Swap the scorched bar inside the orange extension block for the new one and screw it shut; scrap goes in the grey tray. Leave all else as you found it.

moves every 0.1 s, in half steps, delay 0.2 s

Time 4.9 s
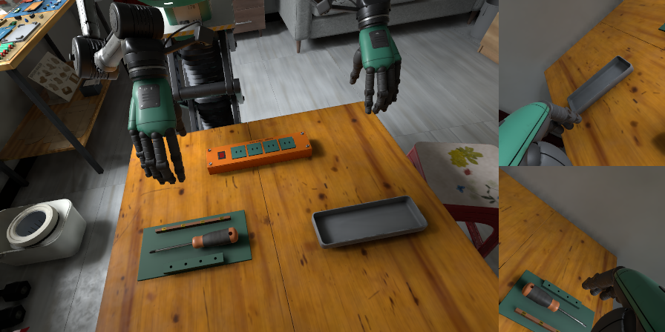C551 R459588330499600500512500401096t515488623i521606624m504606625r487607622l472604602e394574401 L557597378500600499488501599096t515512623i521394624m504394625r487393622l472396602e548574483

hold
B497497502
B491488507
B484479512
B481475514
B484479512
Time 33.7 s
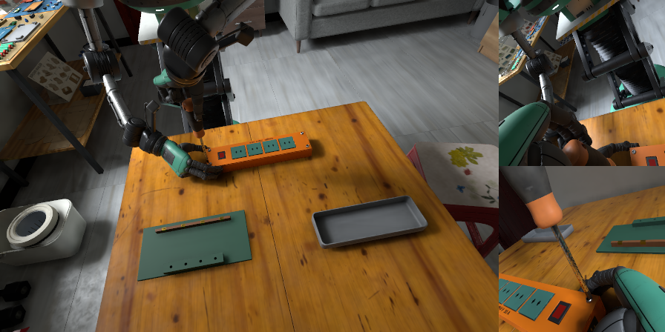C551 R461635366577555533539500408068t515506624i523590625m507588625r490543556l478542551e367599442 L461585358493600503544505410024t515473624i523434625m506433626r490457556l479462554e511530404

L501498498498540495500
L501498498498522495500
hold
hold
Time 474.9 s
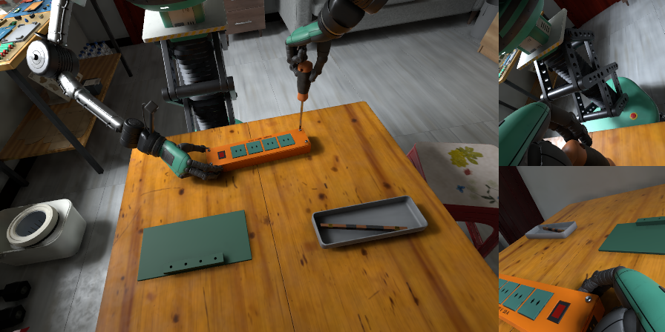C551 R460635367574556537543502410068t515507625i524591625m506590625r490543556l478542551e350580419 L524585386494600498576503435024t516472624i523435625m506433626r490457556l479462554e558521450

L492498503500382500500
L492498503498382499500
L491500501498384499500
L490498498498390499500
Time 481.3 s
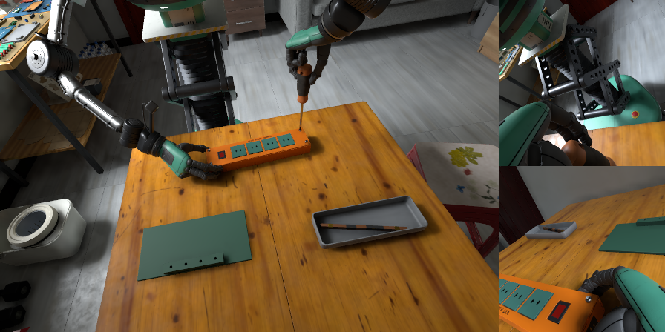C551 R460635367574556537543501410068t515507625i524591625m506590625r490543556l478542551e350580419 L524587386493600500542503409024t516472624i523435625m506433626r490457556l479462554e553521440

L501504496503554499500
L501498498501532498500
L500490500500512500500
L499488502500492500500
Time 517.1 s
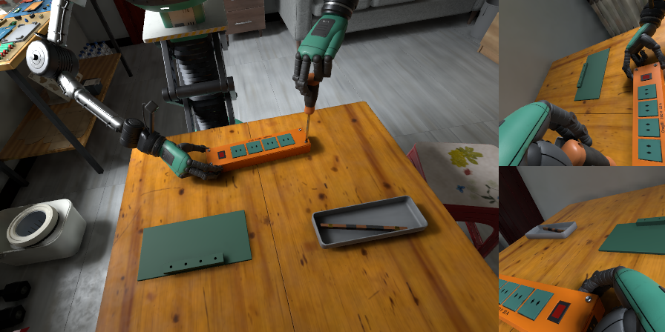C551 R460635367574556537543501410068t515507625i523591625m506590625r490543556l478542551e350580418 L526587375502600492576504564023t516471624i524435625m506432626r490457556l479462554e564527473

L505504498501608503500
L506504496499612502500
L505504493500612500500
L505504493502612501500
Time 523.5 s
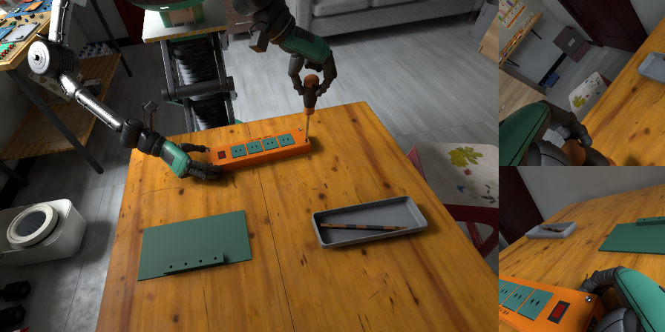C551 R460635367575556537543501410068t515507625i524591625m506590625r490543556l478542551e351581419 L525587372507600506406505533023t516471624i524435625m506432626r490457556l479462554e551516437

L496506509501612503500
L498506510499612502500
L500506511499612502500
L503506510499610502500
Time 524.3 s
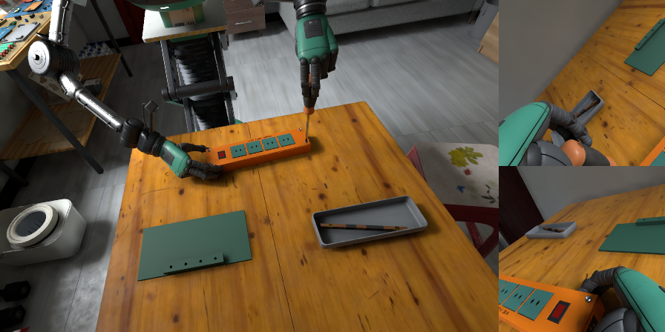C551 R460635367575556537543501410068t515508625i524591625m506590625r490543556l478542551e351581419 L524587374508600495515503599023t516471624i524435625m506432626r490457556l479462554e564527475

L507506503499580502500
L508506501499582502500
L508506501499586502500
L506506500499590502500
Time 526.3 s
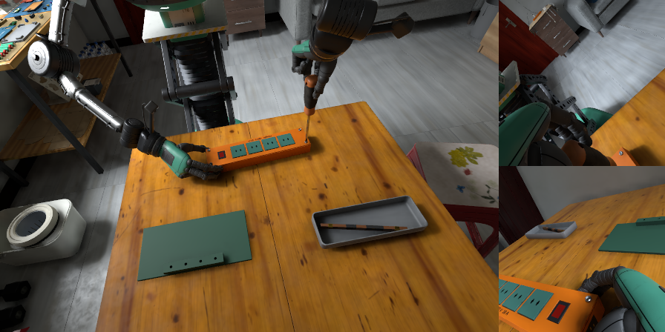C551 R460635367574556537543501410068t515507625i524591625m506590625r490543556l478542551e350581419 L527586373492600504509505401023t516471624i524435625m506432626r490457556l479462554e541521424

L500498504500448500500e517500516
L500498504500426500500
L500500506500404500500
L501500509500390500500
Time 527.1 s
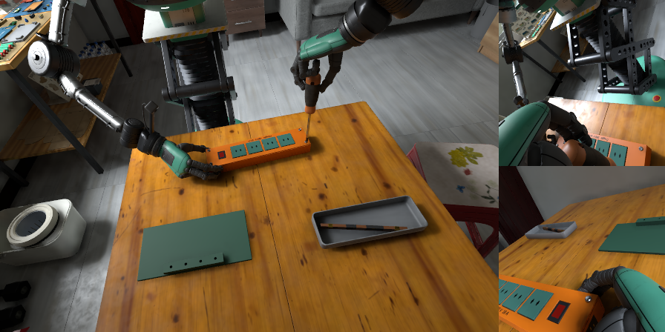C551 R460635367575556537543501410068t515507625i524591625m506590625r490543556l478542551e351581419 L527586374495600494597504474023t516471624i524435625m506432626r490457556l479462554e556522445

L492496503497382501500e533510617
L492498503498384499500
L490498503498396499500
L492496499498406499500
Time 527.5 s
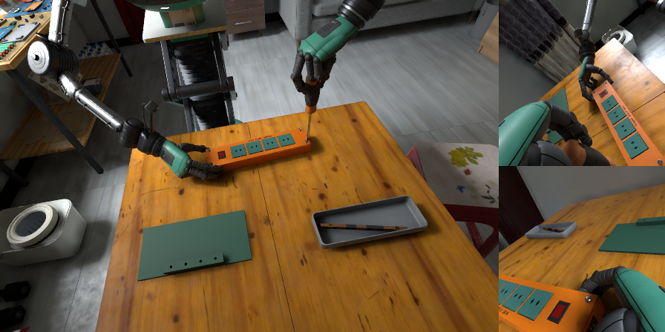C551 R460635367574556537543501410068t515507625i524591625m506590625r490543556l478542551e350581419 L526586375501600493585503552023t516471624i524435625m506432626r490457556l479462554e563525467

L493496497498414499500
L493498497498416499500
L493498497498416499500
L495498496499414497500
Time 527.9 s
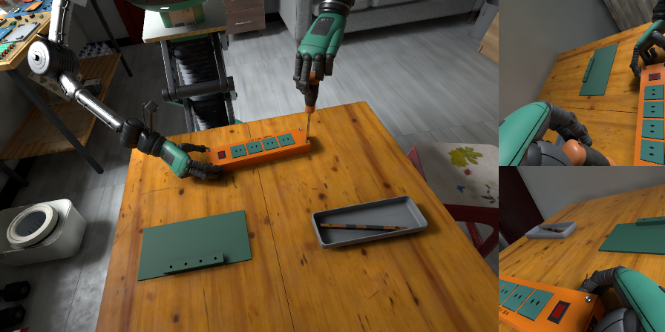C551 R460635367574556537543501410068t515507625i524591625m506590625r490543556l478542551e350581419 L525586375505600494540503592023t516471624i524435625m506432626r490457556l479462554e564528477

L496498494499410497500
L497496492497404497500
L499496493498396495500
L499496491500388496500
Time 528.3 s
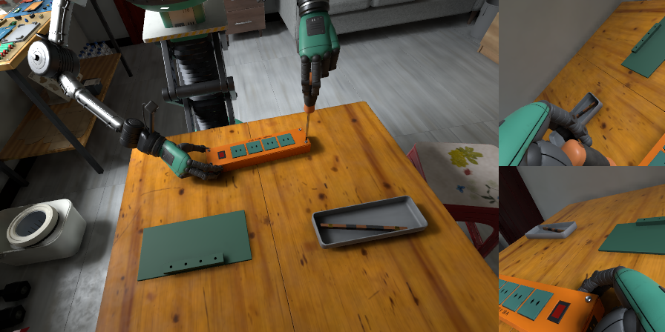C551 R460635367574556537543501410068t515507625i524591625m506590625r490543556l478542551e350581419 L525586374507600498476504597023t516471624i524435625m506432626r490457556l479462554e564526471

L499498491501384496500e465470372
L501498492501382496500e454470374
L503496493502386494500e446478383
L502496494501392496500e446488403
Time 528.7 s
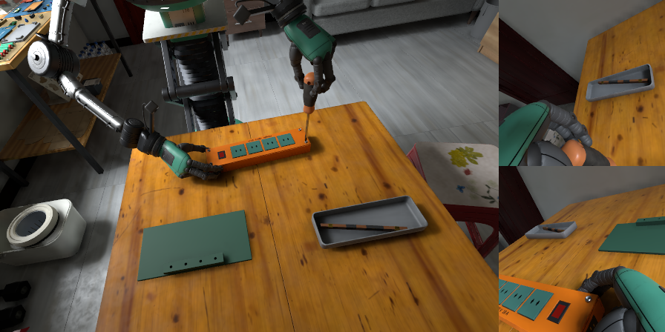C551 R460635367574556537543501410068t515507625i524591625m506590625r490543556l478542551e350581419 L525586373507600503419503558023t516471624i524435625m506432626r490457556l479462554e558521448

L503498497501406496500
L503496497501422496500e458484444
L503498499503442499500e466478461
L503494499501460498500e476478475
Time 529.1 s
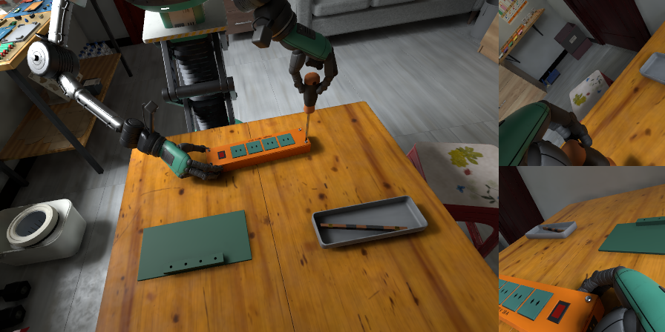C551 R460635367574556537543501410068t515507625i524591625m506590625r490543556l478542551e350581419 L525586372504600508400504495023t516471624i524435625m506432626r490457556l479462554e548519432

L502498501501478498500
L500498500
L499500502502500501500
hold
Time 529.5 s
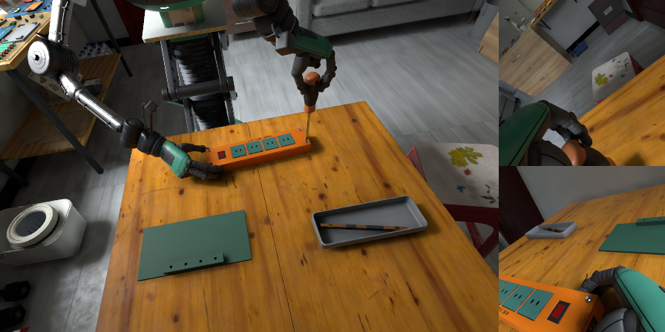C551 R460635367575556537543501410068t515507625i524591625m506590625r490543556l478542551e351581419 L526586372503600508403505476023t516471624i524435625m506432626r490457556l479462554e545517429

hold
hold
L499500502498498499500
L499504502
L499506502
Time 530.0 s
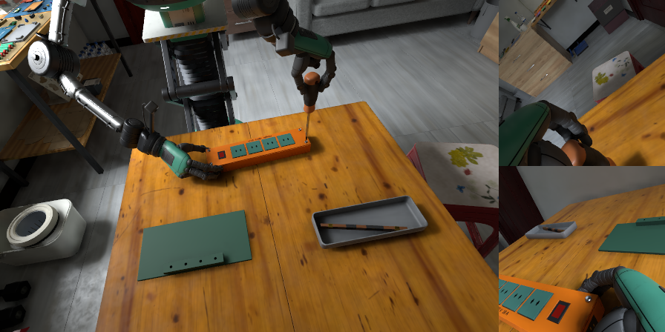C551 R460635367574556537543501410068t515507625i524591625m506590625r490543556l478542551e351581419 L526586372503600509403505477023t516471624i524435625m506432626r490457556l479462554e545517429

L500508500
L498508499
L500506500
hold
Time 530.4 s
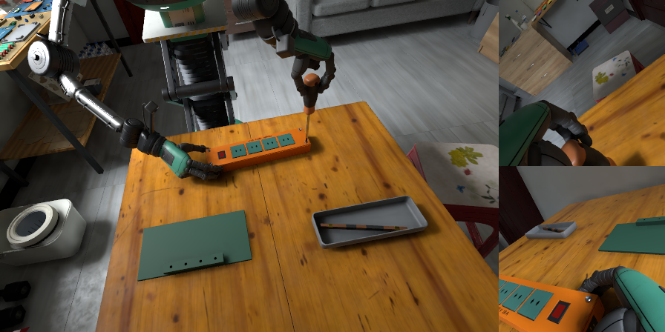C551 R460635367574556537543501410068t515507625i524591625m506590625r490543556l478542551e351581419 L525587372503600508403505476023t516471624i524435625m506432626r490457556l479462554e545517429

hold
L499504502499510502500
L499504502499520502500e507494509
L499504502500534500500
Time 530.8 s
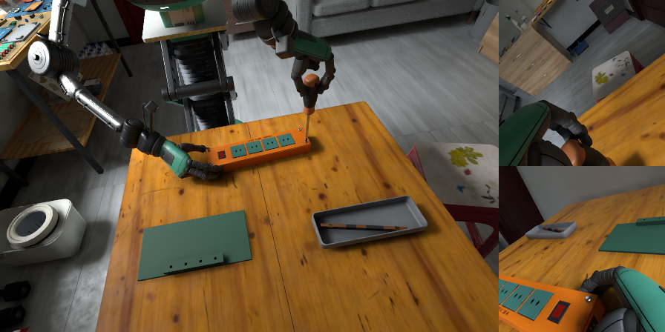C551 R460635367575556537543501410068t515507625i524591625m506590625r490543556l478542551e351581419 L525587372503600508403505478023t516471624i524435625m506432626r490457556l479462554e545517429

L497504503502548501500
L497502503502566501500e527488539
L496504505499580502500
Rt503529496i498484500 L498504506499592502500
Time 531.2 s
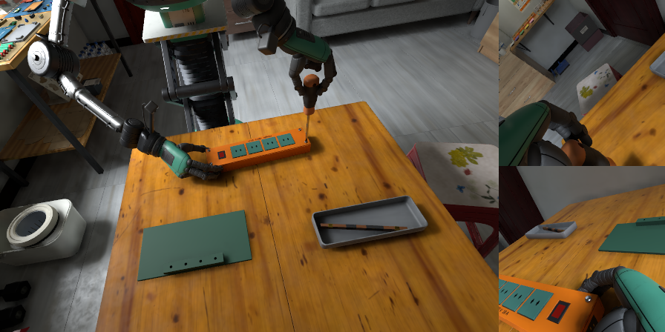C551 R460635367574556537543501410068t515507625i524591625m506590625r490543556l478542551e350581419 L525587372506600507402505517023t516471624i524435625m506432626r490457556l479462554e549515434

L497504507499602502500
L497504507499610502500
L498504510499612502500
L500504511499610502500
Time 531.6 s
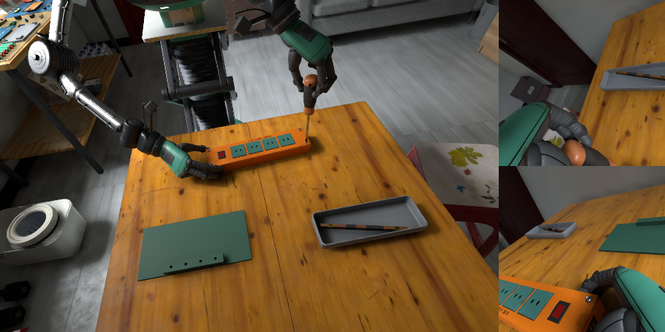C551 R460635367575556537543501410068t515508625i523591625m506590625r490543556l478542551e351581419 L524587373509600501437504578023t516471624i524435625m506432626r490457556l479462554e559518451

L501504509499608502500
L503504508499602502500
L504504506499594502500
L507504505499588504500
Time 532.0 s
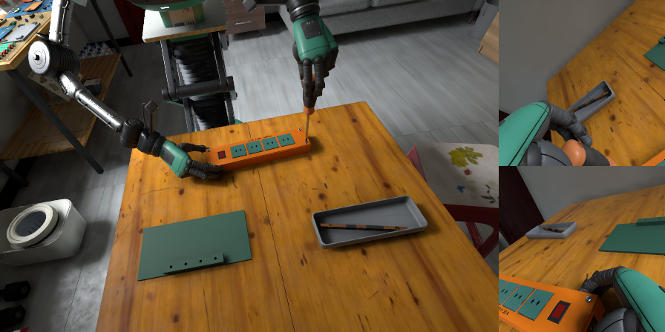C551 R460635367575556537543501410068t515508625i523591625m506590625r490543556l478542551e351581419 L524587374508600497497504600023t516471624i524435625m506432626r490457556l479462554e564525472

L507504503499584504500
L508504501499582502500
L506504500499580502500
L504504500501580503500
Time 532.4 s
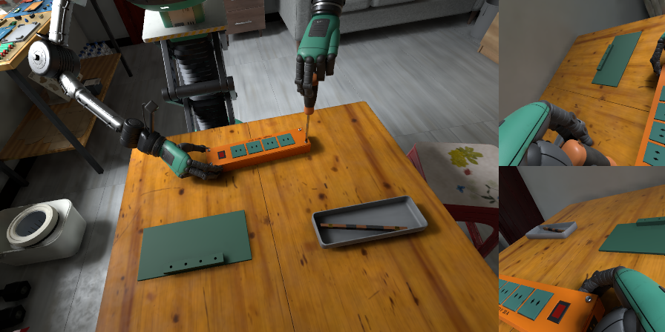C551 R460635367574556537543501410068t515508625i523591625m506590625r490543556l478542551e351581419 L525587375504600492559504581022t519471624i523435625m505433626r490457556l479462554e564527476

L504504500501568503500
L502504501499552502500
L502504501499532502500
hold
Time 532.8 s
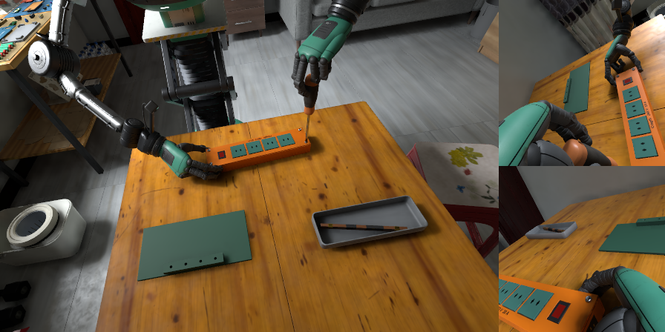C551 R460635367574556537544501410068t515507625i523591625m506590625r490543556l478542551e351581419 L526587375500600491587504550022t521471624i523435625m505433626r490457556l479462554e563525469

hold
hold
L497504501500468500500
L496504500500440500500
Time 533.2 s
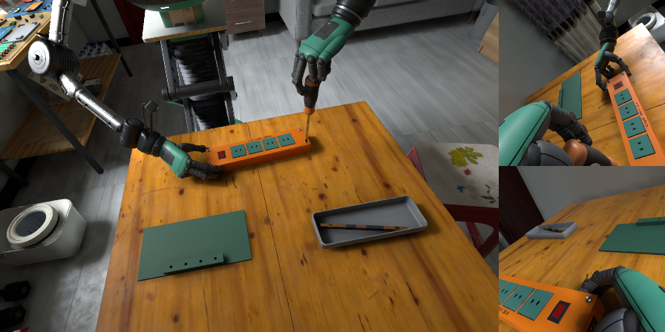C551 R460635367574556537543501410068t515507625i523591625m506590625r490543556l478542551e351581419 L526587375500600491588504548022t521471624i524435625m505433626r490457556l479462554e563525468

L497502503500448500500
L499498502
L500492500
L499488497
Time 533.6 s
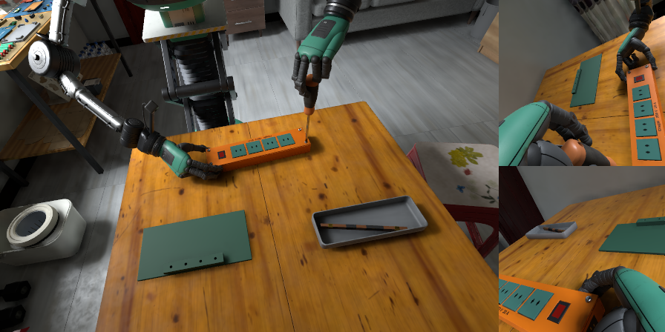C551 R460635367575556537543501410068t515507624i523591625m506590625r490543556l478542551e351581419 L526587375502600492571504571022t518471624i524435625m505432626r490457556l479462554e564527474

hold
L499494502
Rt502529496i499484500m500484497
L500498500
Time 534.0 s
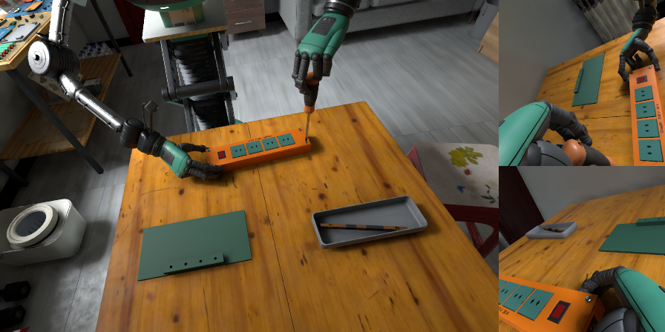C551 R460635367574556537543501410068t515507624i523591625m506590625r490543556l478542551e351581419 L525586375502600492571504571022t518471624i524435625m505432626r490457556l479462554e564527474

Rt501522498i499488500m500488498 L500496500
Rt500507500i500496500m500496500 L496480499
Rt500499500i500501500m500501500 L490462494500498500500
Rt500499500i500501500m500501500 L465462475500494500500
R497498501t500499500i500502500m500502500 L440476456500490500500
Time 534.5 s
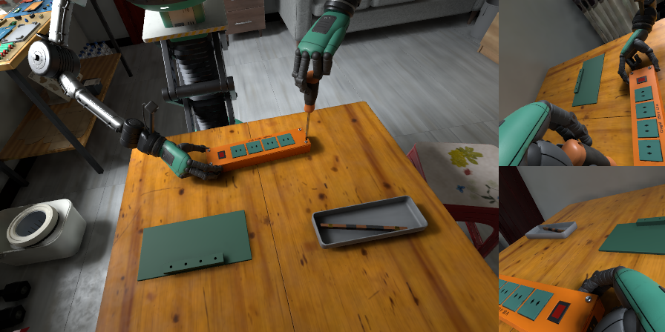C551 R461635367574556537543501410070t515506624i524592625m506590625r490543556l478542551e351581419 L525583374502600492571504571022t518471624i524435625m505432626r490457556l479462554e564526474

R486494497t500499500i500502500m500502500 L420488442500486500500e491466425
R474490494t500494500i500505500m500505500r500499501l500499501 L413492437498484499500e482460415
R466486493t500492500i500505500m500505500r500500503l500500503 L411492436498482499500e474458410
R464484494t500494500i500502500m500502500r500499504l500499504 L411494438498482499500e468464407
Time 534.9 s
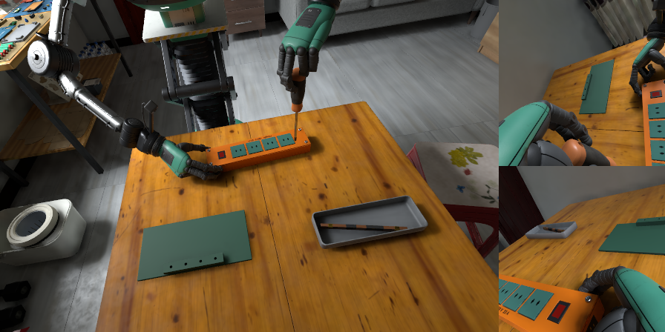C551 R459635366574556537543502410075t515504624i524595625m506593625r490543556l478542551e349580420 L513579365503600492565504576022t518471624i524435625m505432626r490457556l479462554e562520460

R462480493i500499500r500497505 L411494438497484501500e457466409
R460480497i500497500r500497504l501497504 L411494436497484501500
R456474502r500498503l501498503 L417494434499482502500
R453468509r500500502l501499503 L421496434500482504500
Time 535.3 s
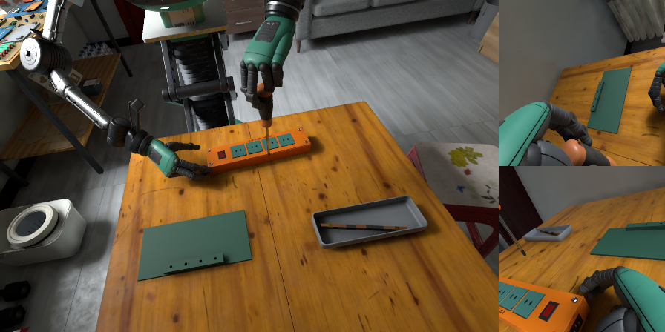C551 R450631365574556537543502410085t515497624i524597625m506596625r490540562l478540556e343578421 L492578351504600492555504584022t518471624i524435625m505432626r490457556l479462554e553513441

R451464515r500500502 L433500432502480512500
R453464515 L446504431503478520500e450508441
R457466515r500501501l500500501 L462510429505474530500e459518453
R464472514r500501501 L473516427507472537500e463532457
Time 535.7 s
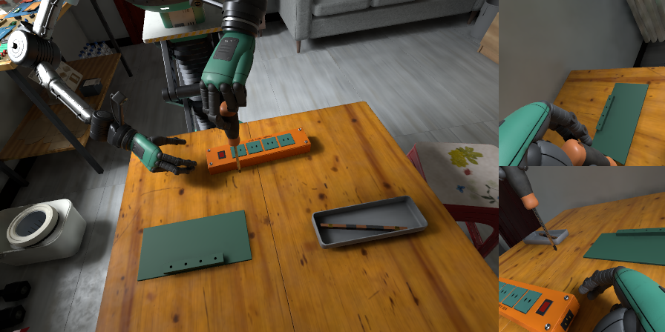C551 R440624367574556537543502410084t515497624i524596625m506596625r490539565l479539559e334572425 L478578337497600495542506590022t518471624i524435625m505432626r490457556l479462554e542512426

R479482509 L484526429508472540500
L488534433509470542500
L489540437508470544500
L485546440507470546500
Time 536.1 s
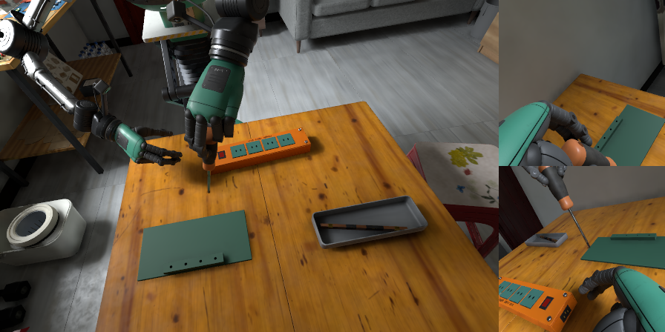C551 R436620369574556537543502410084t515497624i524596625m506596625r490540566l479539560e329569428 L472581325475597498525508596022t518471624i524435625m505432626r490457556l479462554e535521418

L481552445507470546500
L480554449508470544500
L477558454509470542500
L478558463507474537500
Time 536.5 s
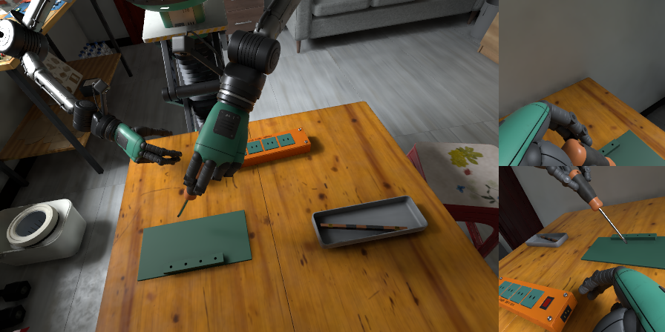C551 R436620369574556537543502410084t515497624i524596625m506596625r490540566l479539560e330569428 L467590313446584496503506600022t517471624i524435625m505432626r490457556l479462554e528535414

L486558477505482526500
L496550490
L501532498499496504500
hold
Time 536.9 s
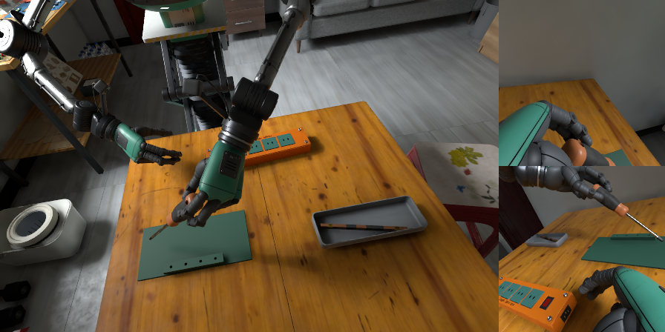C551 R436621369574556537543502410084t515497624i524596625m506596625r490540566l479539560e330569427 L462601306430571491488500599022t517471624i524435625m505432626r490457556l479462554e520548412

hold
hold
L502510501t498498500i500499500m501503499r500503510l500499506
L502520501t498494499i500502500m501505498r500503508l500499504
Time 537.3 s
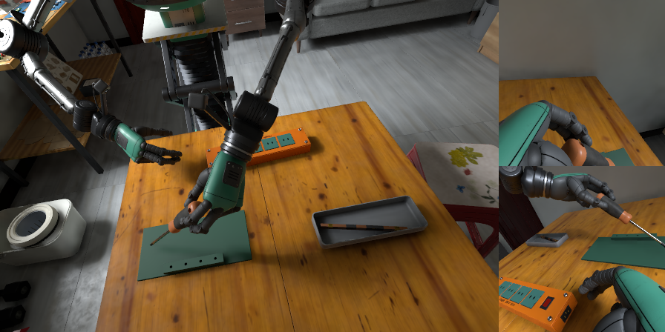C551 R436620369574556537543502410084t515497624i524596625m506596625r490540566l479539560e330569428 L462604306429570490487500599022t517471624i524435625m505432626r490457556l479462554e520549413

L500524500r500501504l500499501
L500520500t500492498r500499498l500500498
L504516501501500498500t501492498i499501499r500500497l501500497
L510518502502500494500e497494497
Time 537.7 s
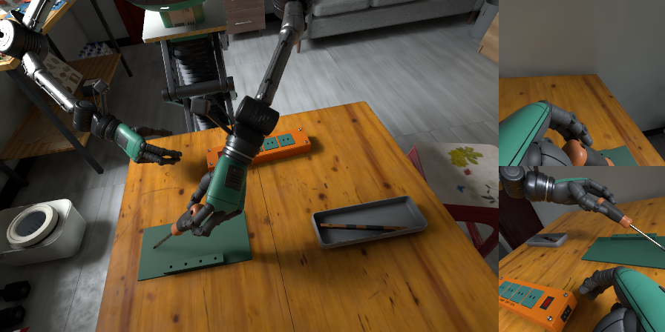C551 R436621369574556537543502410084t515497624i524596625m506596625r490540566l479539560e330569428 L462608306429570490487500599025t516473625i524435625m506431626r490459562l479461557e518552413

L514520503502500490500r500499498l500499498e498490495
L517524505501500487500m500505498
L519528506502500486500t501493499m500505499r500499500
L519532506502498484500
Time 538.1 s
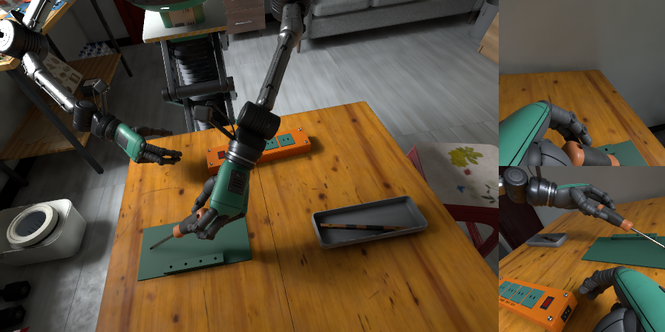C551 R436620369574556537543502410084t515497624i524596625m506596625r490540566l479539560e330569428 L464612307433573491487500599025t516472625i524434625m506431626r490459560l479460554e517551412

L517532505502500484500i500501500
L516534504502500484500m500506498
L513536505502500484500
L509536504502500484500
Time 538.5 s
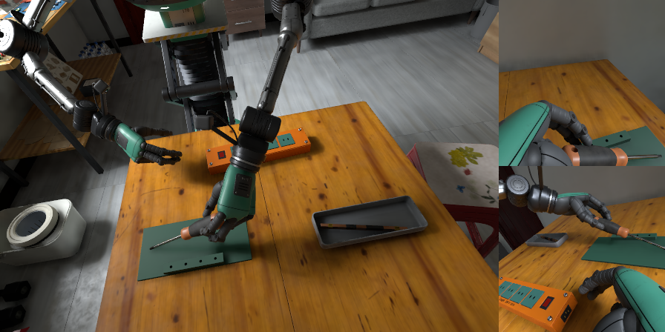C551 R436621369574556537543502410084t515497624i524596625m506596625r490540566l479539560e330569428 L469618308441580492486500599025t517472625i524434625m506430627r490458560l478460554e516551412

L509534504502500484500
L507534503502500486500
L504528501501500487500
L503526503502500490500
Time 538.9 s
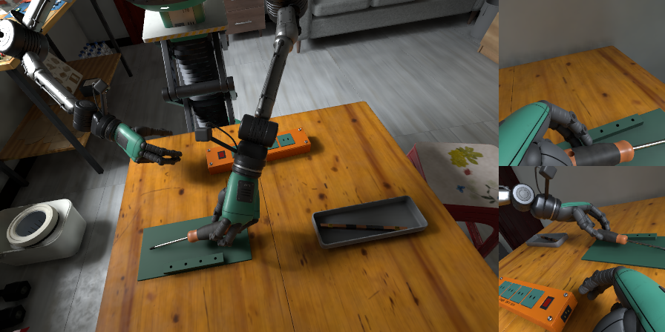C551 R436621369574556537543502410084t515497624i524596625m506596625r490540566l479539560e330569428 L471626309450586493486500599025t517472625i524434625m506430627r490458560l478460554e513552411

L499512502500500494500
L502504501
hold
hold
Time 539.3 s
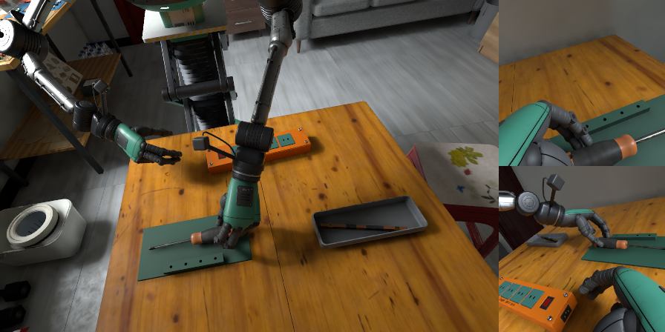C551 R436620369574556537543502410084t515497624i524596625m506596625r490540566l479539560e330569428 L472630309455589494487500599025t517472625i524434625m506431627r490458560l478460554e511553410

L500504500
L500506500
L500510500
L499514502
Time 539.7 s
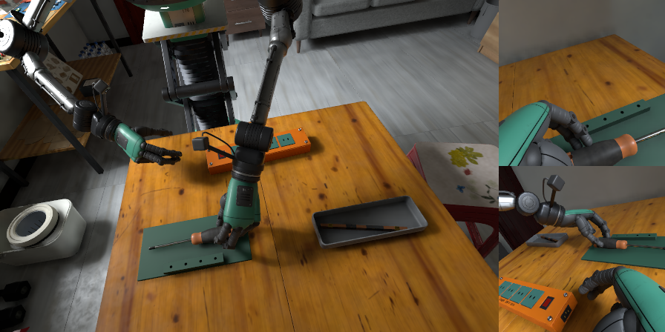C551 R436620369574556537543502410084t515497624i524596625m506596625r490540566l479539560e330569428 L472631309455589493486500599025t517472625i524434625m506431627r490458560l478460554e510553411

L499516502t499492498
L499518502i500501500
Lr500500499
Lt499491498
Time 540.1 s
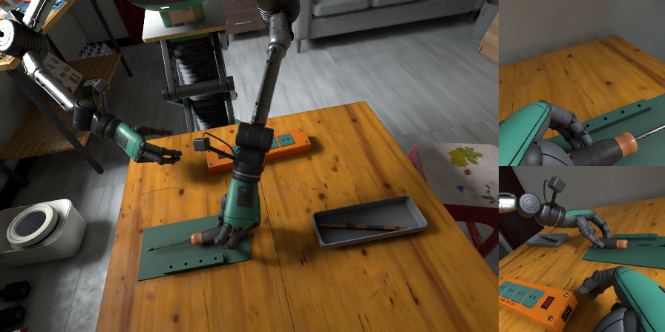C551 R436620369574556537543502410084t515497624i524596625m506596625r490540566l479539560e330569428 L472631309454589493486501599025t518473625i524435624m506432626r490458560l478460554e509554411

hold
hold
Lt499495499m500502499
Lt499500500m500500501
Lt500501500i500499500m500499500
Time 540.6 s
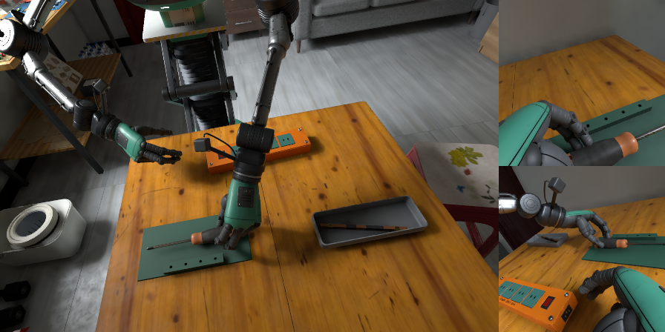C551 R436620369574556537543502410084t515497624i524596625m506596625r490540566l479539560e330569428 L472631309454589493486501599026t518474625i524435624m507432626r490458559l478460554e509555411

L497516503t500501500i500498500m500498500
Lt500501500i500497501m500497500
Lt499502500i500497501m500497500
Lt498508499i499492500m500493499r500500502l500500502
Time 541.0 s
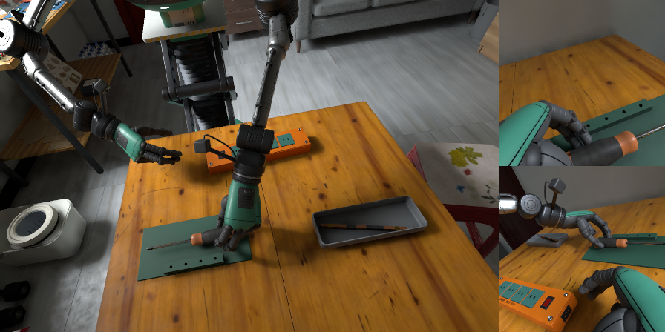C551 R436621369574556537543502410084t515497624i524596625m506596625r490540566l479539560e330569428 L472633308455589493486501599032t519476625i525430625m507429626r490458559l478460554e508555411

Lt498509500i499489500m500493499r500502503l500501504
Lt498506499i499489499r500502504
Li500496500l501501503
Lt499501500i500502501r500500502l501500502
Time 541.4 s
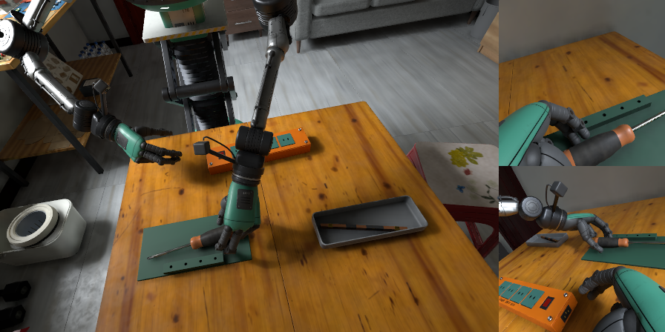C551 R436620369574556537543502410084t515497624i524596625m506596625r490540566l479539560e330569428 L471633309455589494486500599049t517484625i524419625m507422626r490460562l478461557e508555411

Li500504501r500500502
L500488500t499500500r500500502
R500500500 L500470500
L503454499
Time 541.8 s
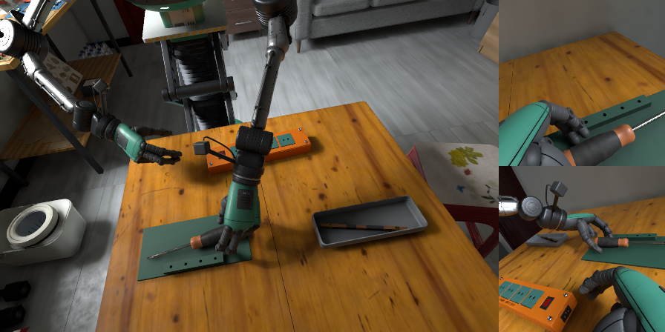C551 R436620369574556537543502410084t515497624i524596625m506596625r490540566l479539560e330569428 L471632309455589494486500599049t515485624i524422626m507421626r490460565l479461559e509555411

L504446501e533446494
L514442508
L531440519
L553446530
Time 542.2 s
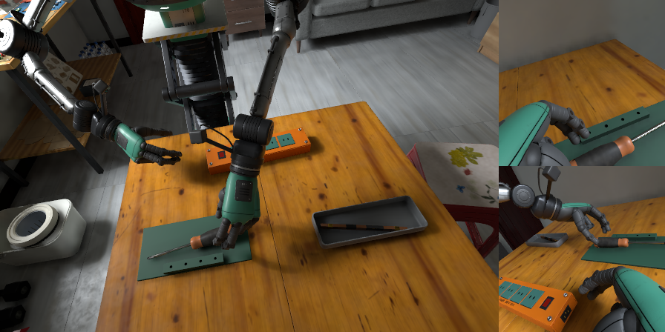C551 R436620369574556537543502410084t515497624i524596625m506596625r490540566l479539560e330569428 L473622309455589493486501599048t515485624i524422626m507421626r490460566l479461559e516545410

L567450538
L573456543
L575458543e573464544
L568462540
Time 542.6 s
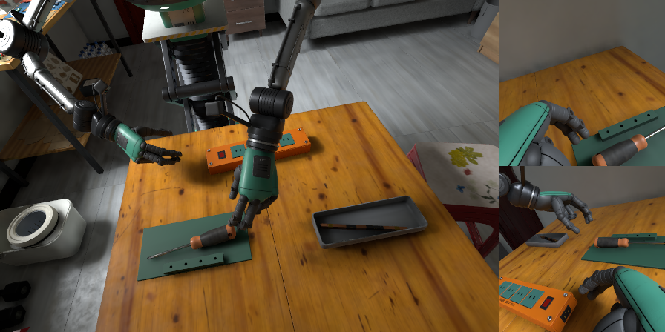C551 R436621369574556537543502410084t515497624i524596625m506596625r490540566l479539560e330569428 L487611317455589493486501599048t515485624i524422626m507421626r490460566l479461559e531535416

L556468533
L539478522
hold
L503498503
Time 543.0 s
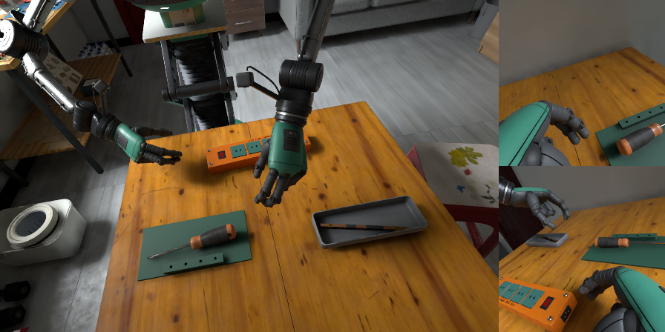C551 R436620369574556537543502410084t515497624i524596625m506596625r490540566l479539560e330569427 L497606323455589493486501599048t515485624i524422626m507421626r490460566l479461559e541530423

L499500502502500501500
hold
hold
hold
